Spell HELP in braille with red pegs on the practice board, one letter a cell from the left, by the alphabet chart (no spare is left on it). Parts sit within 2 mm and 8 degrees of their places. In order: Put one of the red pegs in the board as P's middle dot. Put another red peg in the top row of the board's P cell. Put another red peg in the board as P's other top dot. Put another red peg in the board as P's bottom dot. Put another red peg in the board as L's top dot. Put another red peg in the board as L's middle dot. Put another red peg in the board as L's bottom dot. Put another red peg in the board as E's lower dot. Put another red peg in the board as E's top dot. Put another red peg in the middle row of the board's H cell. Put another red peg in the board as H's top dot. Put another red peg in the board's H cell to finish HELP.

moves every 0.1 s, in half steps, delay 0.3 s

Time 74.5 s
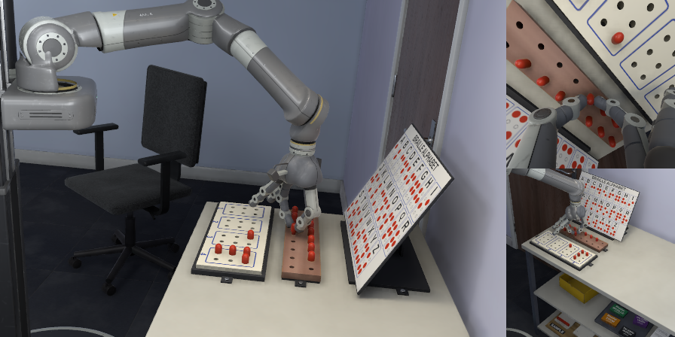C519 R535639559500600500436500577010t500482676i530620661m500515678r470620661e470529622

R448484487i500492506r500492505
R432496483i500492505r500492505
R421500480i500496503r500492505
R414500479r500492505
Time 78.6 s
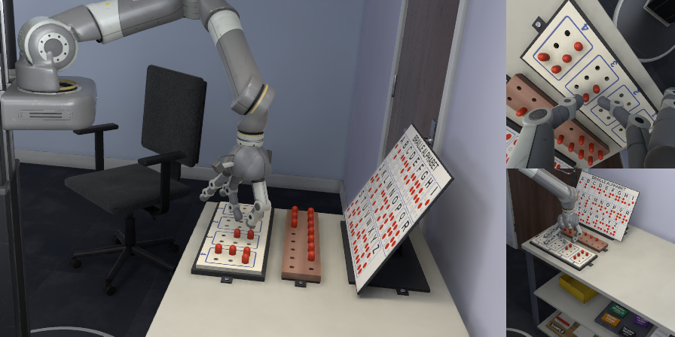C519 R507634548500600500436500577024t500475676i530623658m500523678r470624657e465516623

R585500474
R582502475
R577502476
R572500478
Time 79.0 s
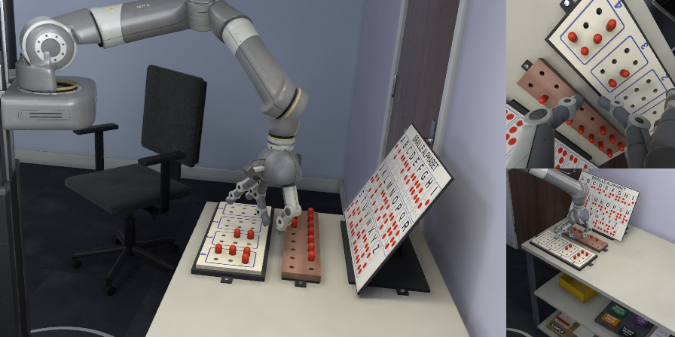C519 R526634543499600500436499577024t500475676i530625657m500523678r470625657e471524614

R554506483
R535516489
R518526496
R507532499
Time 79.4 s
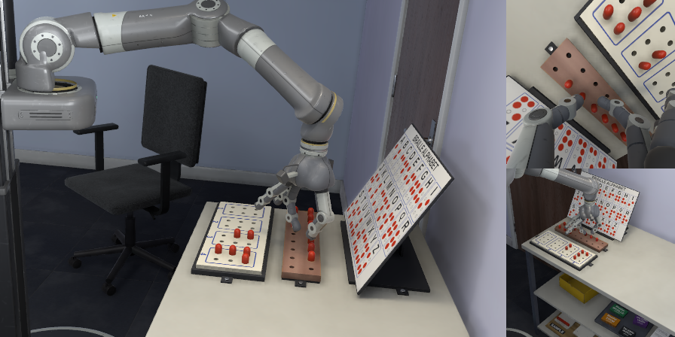C519 R540634538499600500436499577024t500475676i530625657m500523678r470625657e475530606

R503526499
R500516500
R500508500
hold
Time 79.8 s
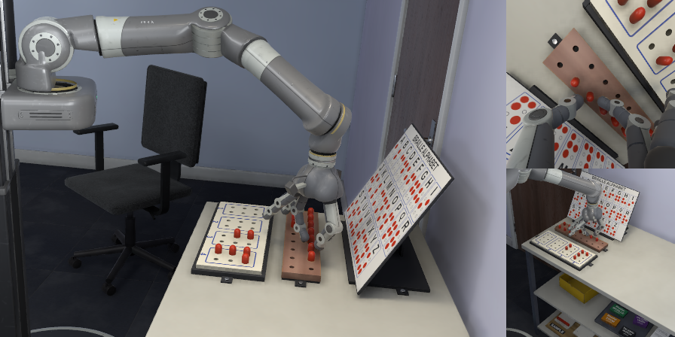C519 R544641537499600500436500577024t500475676i530625657m500523678r470625657e477537601

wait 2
Rt500505500m500495500
R499502502
Rt500505500m500495500
Rt500505500m500495500
